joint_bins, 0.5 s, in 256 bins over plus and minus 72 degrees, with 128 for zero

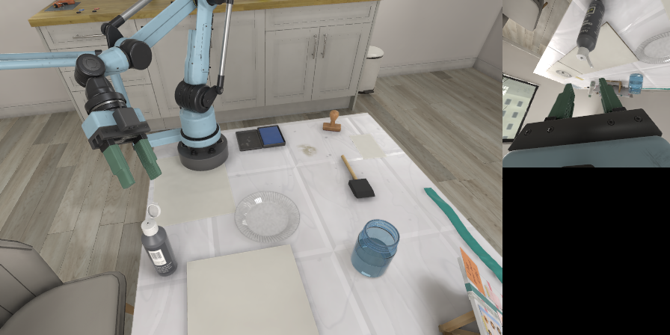R joints 51 -21 105 47 73 -105, 315 -151 238, 73 21 -65, -55 74 -38, 47. Camera 740 -76 590, -71 23 -67, 32 95 -3

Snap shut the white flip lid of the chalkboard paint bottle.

128 132 133 129 128 130 128
